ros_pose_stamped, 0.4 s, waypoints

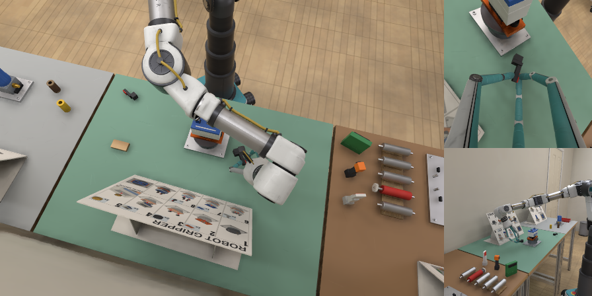R 567 -238 54, -49 15 -86, 33 94 -2, 6, tips 0 -15 198, 6 4 199, -3 5 199. Base. Camera 773 -474 875, -32 22 -92, 51 86 2
pose: {position: {x: 0.5671, y: -0.2380, z: 0.0535}, orientation: {x: -0.162, y: -0.950, z: -0.034, w: 0.263}}
gripper: {position: 0.0061}
thumb: {thumb_x: 0.0000, thumb_y: -0.0153, thumb_z: 0.1978}
index: {index_x: 0.0060, index_y: 0.0041, index_z: 0.1995}
middle: {middle_x: -0.0034, middle_y: 0.0048, middle_z: 0.1989}
base: {forward: 0.0000, left: 0.0000, turn_left: 0.000}

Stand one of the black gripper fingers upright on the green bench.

pose: {position: {x: 0.5558, y: -0.2214, z: 0.0660}, orientation: {x: -0.214, y: -0.975, z: 0.028, w: 0.055}}
gripper: {position: 0.0152}
thumb: {thumb_x: 0.0000, thumb_y: 0.0088, thumb_z: 0.1888}
index: {index_x: -0.0054, index_y: -0.0163, index_z: 0.1909}
middle: {middle_x: 0.0060, middle_y: -0.0149, middle_z: 0.1910}
base: {forward: 0.0002, left: 0.0000, turn_left: 0.000}
